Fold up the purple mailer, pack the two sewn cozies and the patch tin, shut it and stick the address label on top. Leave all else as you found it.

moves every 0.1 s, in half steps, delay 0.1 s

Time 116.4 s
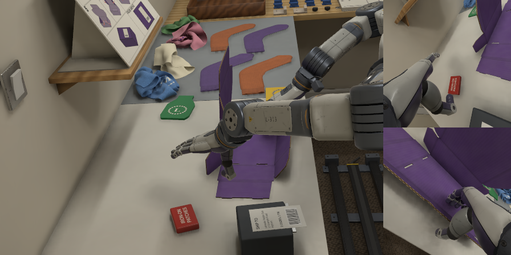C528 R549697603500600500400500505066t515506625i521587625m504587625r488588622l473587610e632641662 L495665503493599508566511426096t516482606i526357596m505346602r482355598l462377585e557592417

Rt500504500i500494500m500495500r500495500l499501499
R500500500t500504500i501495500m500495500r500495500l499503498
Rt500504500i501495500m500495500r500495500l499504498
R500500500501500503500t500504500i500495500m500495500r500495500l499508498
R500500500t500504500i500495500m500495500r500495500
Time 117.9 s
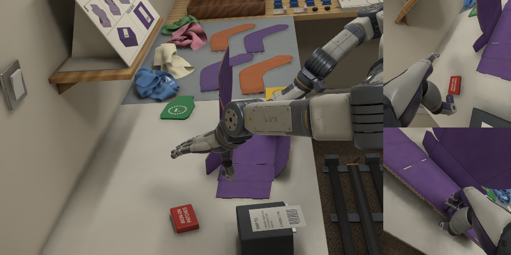C528 R549697603494600500400494505025t515524625i521565625m504563625r488563622l472590609e634641662 L495665503493599508566511426096t516482606i526357596m505346602r482355598l462377585e557592417

R499496502500500504500t500505500i500496500m500495500r500494500e506502500
R500498500500500504500t500505500i500496500m500495500r500494500e506506500
R498498499500500504500t500505500i500496500m500495500r500494500
R498496499500500504500t500505500i500496500m500495500r500494500
R500496500500500504500t500499500i500496500m500499500r500495499
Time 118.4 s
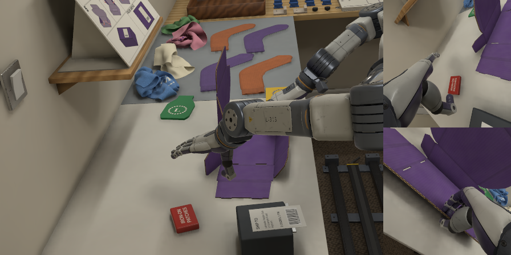C528 R548696603491600501401491505013t515530625i521560625m504557626r488555622l472590609e635642662 L495665503493599508566511426096t516482606i526357596m505346602r482355598l462377585e557593417

R500498500500500504500i500495500
Ri500495500m500501499
R500500500499500502500i500495500
R500502500t500507498i500497499m500498499
Rt501518495i499493497m500495499
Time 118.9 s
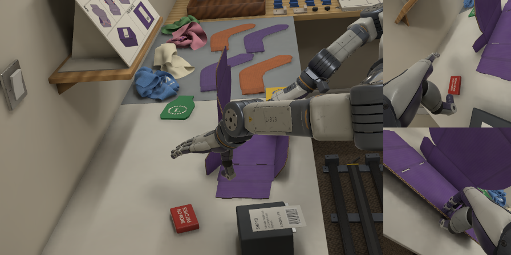C528 R548696603488599501401488505011t515529625i521555626m504556625r488551621l472590609e637642662 L495665503493599508566511426096t516482606i526357596m505346602r482355598l462377585e557593417

Rt503527490i499488494m500492497l500499500
Rt503524491i499486493
Rt502519492i499483492m501494497r500498500
Rl500498500
R500500500t501519492
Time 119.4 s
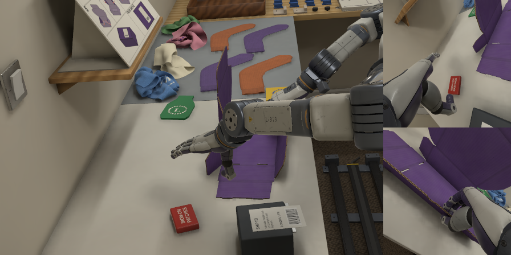C528 R548696603487599501401487505000t517538623i525553625m505551624r488550621l472588609e637642662 L495665503493599508566511426096t516482606i526357596m505346602r482355598l462377585e557592417

Rm500495498
Ri494485493l500498500
hold
hold
R490502503l500498500
R479502505t500521492i496484493m500494498r500499500
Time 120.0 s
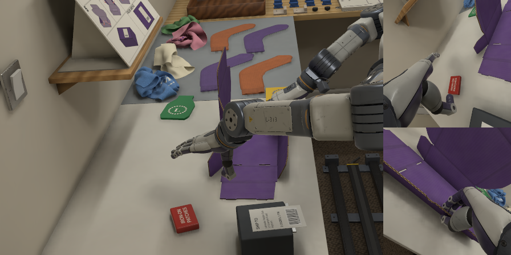C528 R548696603488599501401488505000t517538623i524553625m504551624r488549621l472585609e636642662 L495665503493599508566511426096t516482606i526357596m505346602r482355598l462377585e557592417

R462502511
R448502513t500521491m500494497r500497498l500499500
R439504515500498500500
R435504514500496500500
R433504513500496500500e457488490
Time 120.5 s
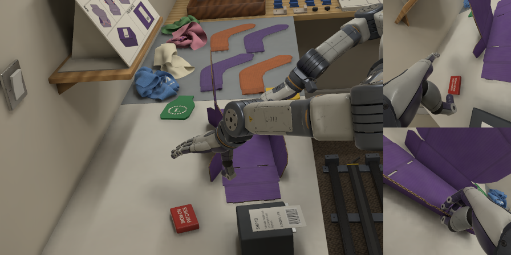C528 R537696606488599501401488504000t516536624i527549624m504550624r487550621l472583609e628642660 L495665503493599508566511426096t516482606i526357596m505346602r482355598l462377585e557592417

R433504513500496500500t501524490l500499500
R442504512
R454504508500498500500i493487493l500499500
R472502507500498500500
hold
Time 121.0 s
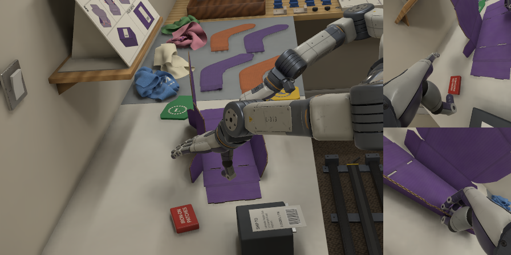C528 R524696608488599500401488501000t516537623i523550624m504551624r487550621l472582609e620640658 L495665503493599508566511426096t516482606i526357596m505346602r482355598l462377585e557592417

Ri499488494r501496498l500499500
hold
Rt503522490i501489495l500498500
Rt502515495i500493497m501496498r501498499l500499500
Rt500504499i499498499m500499499r500499500l500501500
Rt500498500i499501500m500502500r500502500l500503500
Rt500497500i499504500m499504500r500503500l500505500
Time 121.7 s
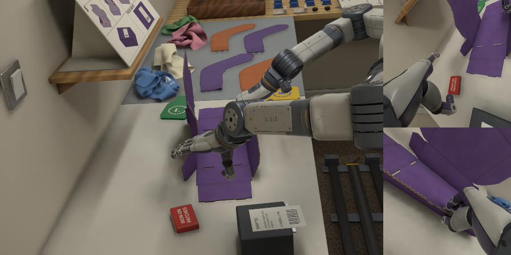C528 R523695609487599500401487500000t515537623i520551624m504551624r488550621l472580609e620640658 L495665503493599508566511426096t516482606i526357596m505346602r482355598l462377585e557592417

Rt500494500i499509501m500509501r499513502l500506500
R498502499t500481500i500527501m500520501r500524501l501512498
Rt500471501i501528501m500530501r500529501l501517494
Rt500465501i502536501m500532502r499531500l500511496
Rt500469499i501529500m500533501r500526501l500508496
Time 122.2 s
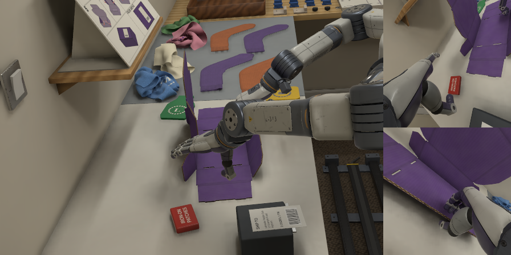C528 R523696608488599500401488500038t515519624i519574626m503571625r487572622l472595607e620640658 L495665503493599508566511426096t516482606i526357596m505346602r482355598l462377585e557592417

Rt500481498i501519499m501522500r500521500l499506497
Ri501508499m501515499r501516499
Ri501505499
R500494500r500505499
R500478500r500502499
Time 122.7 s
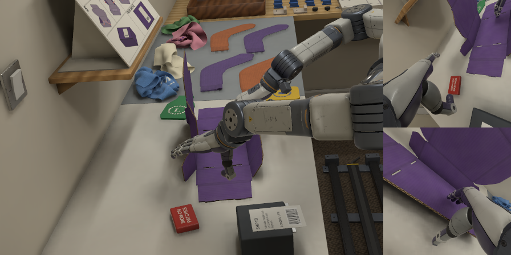C528 R523696608488599500401488501096t515488623i521605625m504606626r487606622l472604602e620640658 L495665503493599508566511426096t516482606i526357596m505346602r482355598l462377585e557592417

R500456500t500499500
R500432500
R509420505500502500500
R529422519499506497500e527452514
R556440534500512496500e552456522 Le501506498
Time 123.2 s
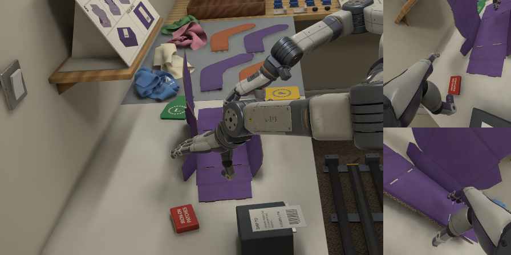C528 R523684609487599500401487501096t515487623i521604625m504606626r487607621l472604602e620634659 L495665503493599508566511426096t516482606i526357596m505346602r482355598l462377585e557592417

R582460550500516496500e580468526
R599476561498520493500e598482524
R606480565498522493500e608484519
R606484565498522493500e611486512
R608484566498522493500e618484506
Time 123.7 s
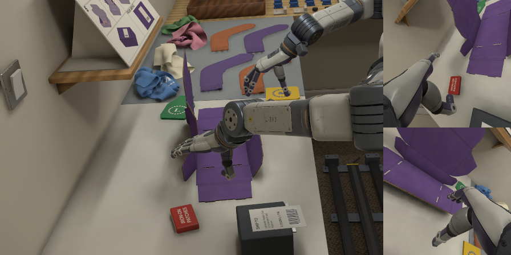C528 R546673623492600501402492517096t515488623i521604625m504606626r487607621l472604602e646626665 L495665504493599508566511426096t516482606i526357596m505346602r482355598l462377585e557593417

R608484566497522490500
R606482565497522490500
R600484563499522491500
R583488553500518494500
R561492538500512496500
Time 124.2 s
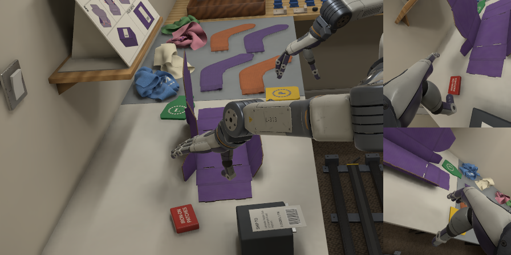C528 R572669639498600501406498535096t515487623i521604625m504606626r487607621l472604602e674624662 L495665504493599508566511426096t516482606i526357596m505346602r482355598l462377585e557593417

R531494520499506497500
R511498506
hold
hold
hold
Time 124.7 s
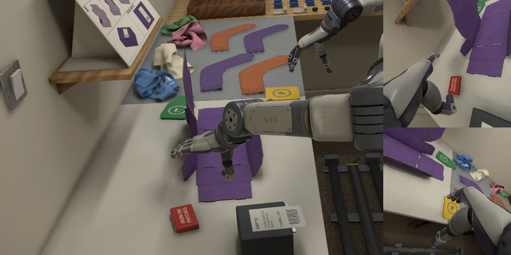C528 R578668642500600500408500539096t515488623i521604625m504606626r487607621l472604602e679624661 L495665503493599508566511426096t516482606i526357596m505346602r482355598l462377585e557593417

R500494500e498492499 L500494500
R500478500e498476499 L500480500e500480500
R499460502e500460500 L500460500e503464499
R500448500e498452499 L500448500e504454500
R500450500e497456501 L500448500e504456500
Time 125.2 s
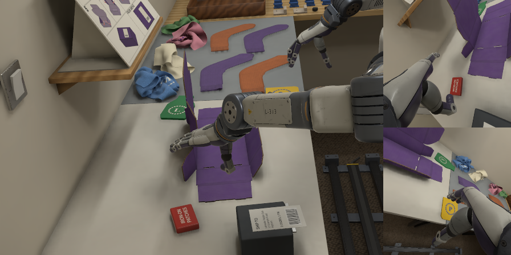C528 R577663642500600500408500539096t515488623i521604625m504606626r487607621l472604602e679620661 L495660504493599508566511426096t516482606i526357596m505346602r482355598l462377585e557589417

R500454500e497458501 L500454500e503460499
R500460500e500460500 L500460500e501460498
R500470500e500460500 L500470500e496460500
Re500476500 Le494474500
hold
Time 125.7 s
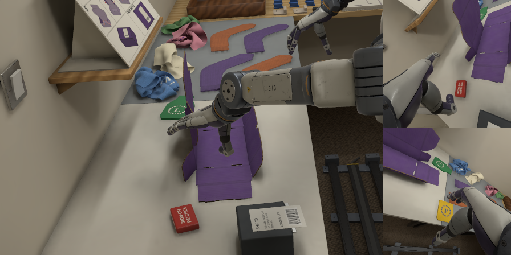C528 R578653642500600500408500539096t515488623i521604625m504606626r487607621l472604602e679609661 L495650503493599508566511426096t516482606i526357596m505346602r482355598l462377585e558579417

hold
hold
R500498500
hold
B500500504
B500500514
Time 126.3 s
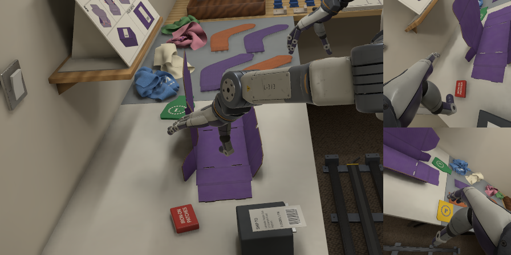C528 R577653642500600500408500539096t515487623i521604625m504606626r487607621l472604602e679608661 L495650503493599508566511426096t516482606i526357596m505346602r482355598l462377585e558578416

B500500528
B500500541
B500500552
B500500562
B500500569
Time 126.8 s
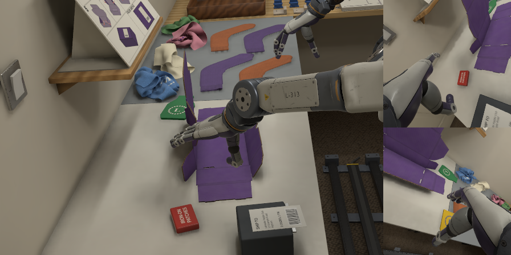C528 R562653634500600500403500526096t515487623i521604625m504606626r487607621l472604602e656608667 L499650485492599507576511436096t516482606i526357596m505346602r482355598l462377585e576578406

B500500573
B500500576
B500500576
B500500573
B500500568
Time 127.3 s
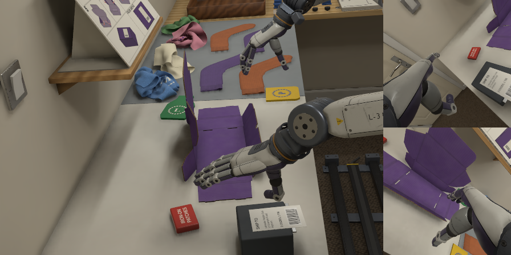C528 R537653613500600500400500501096t515488623i521604625m504606626r487607621l472604602e624608669 L513650453490599505590511457096t516482606i526357596m505346602r482355598l462377585e604578397

B500500561
B500500553
B500500541
B500500529
B500500516
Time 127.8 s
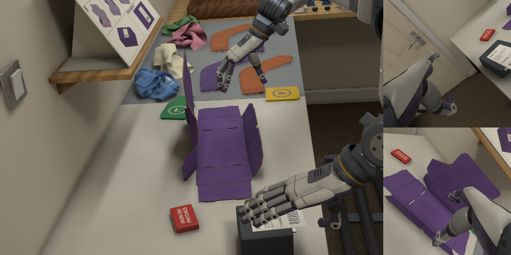C528 R520653591500600500402500479096t515488623i521604625m504606626r487607621l472604602e593608664 L531650430489599503597511477096t516482606i526357596m505346602r482355598l462377585e632578394

B500497505
B499488499
B497476499
B496464500
B495453500
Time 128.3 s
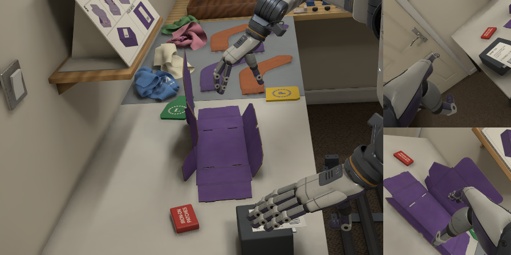C528 R519653594500600501403500477096t515488623i521604625m504606626r487607621l472604602e590608672 L535650433490599503597511480096t516482606i526357596m505346602r482355598l462377585e637578403

B494444499
B493439500
B493436500
B494436500
B494438500
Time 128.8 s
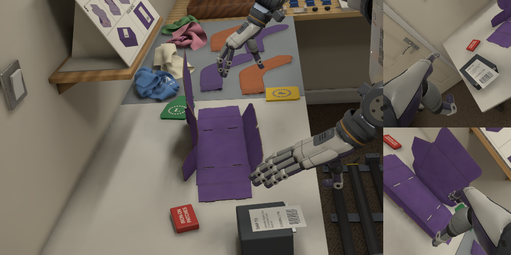C528 R523653623500600500403500477096t515488623i521604625m504606626r487607621l472604602e594608698 L539650462490599502597511479096t516482606i526357596m505346602r482355598l462377585e641578429

B493443500
B494450499
B496460499
B497471500
B498483500
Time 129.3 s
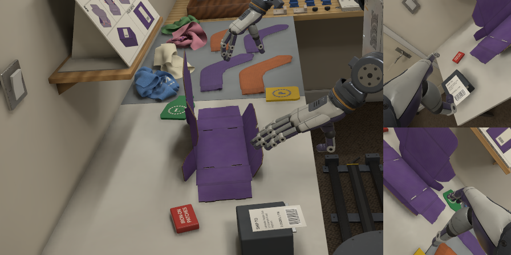C528 R528653654500600500403500477096t515487623i521604625m504606626r487607621l472604602e599608730 L543649493490599502597511479096t516482606i526357596m505346602r482355598l462377585e645578461

hold
hold
hold
hold
hold
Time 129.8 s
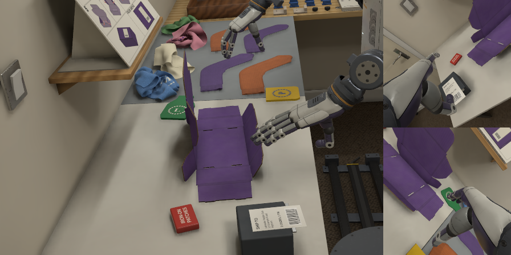C528 R528653655500600500403500477096t515488623i521604625m504606626r487607621l472604602e599608731 L543650494490599502597511479096t516482606i526357596m505346602r482355598l462377585e645578462

B500500500
Lt500501503i500503505m500501502
Lt501507511i498513514m500510510r501503503l500500501
Lt501517517i496522520m499524518r503514512l502503504
Lt495525513i495529521m499538520r504523517l506509510
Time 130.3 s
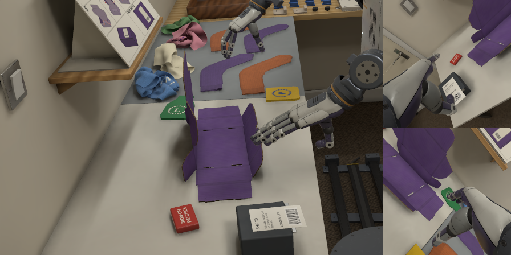C528 R528653655500600500403500477096t515488623i521604625m504606626r487607621l472604602e599608731 L543650494490599502597511479096t517486614i526364605m505352608r482357600l462377585e645578462

Lt497522504m500536514r504530519l509516515
Lt497513497i498517508r503520511l507513511
Lt502506499m500511502r502516507l504508506
Lt501503499l502505503
hold
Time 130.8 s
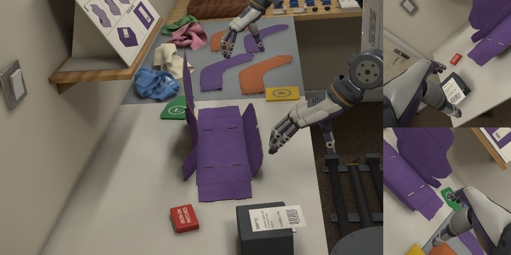C528 R528653656500600500403500477096t515488623i521604625m504606626r487607621l472604602e599608731 L543650495490599502597511479096t515512623i521394624m504393626r488390621l472395602e645578462

hold
hold
hold
Rt505503501i500504498
Rt534524502i501512495m500508498r500503499
Rt557554489i503528484m500519495r499512496l498504497
